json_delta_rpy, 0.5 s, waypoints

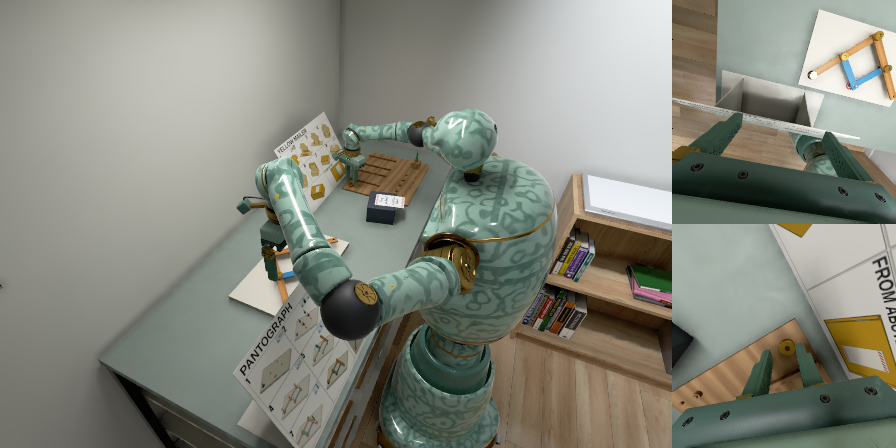R 599 -468 53, 0 0 -100, 95 -32 0, 32. L 417 342 345, 0 0 -100, 0 -100 0, 110. Base. Camera 61 849 937, 33 -71 -63, -90 -43 1

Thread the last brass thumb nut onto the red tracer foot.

{"right": {"position": {"x": 0.8, "y": -7.3, "z": -1.0}, "rotation": {"roll": 0.0, "pitch": 0.1, "yaw": 3.5}}, "left": {"position": {"x": -0.2, "y": 0.2, "z": 0.0}}, "base": {"forward": 0.0, "left": 0.2, "turn_left": 0.0}}
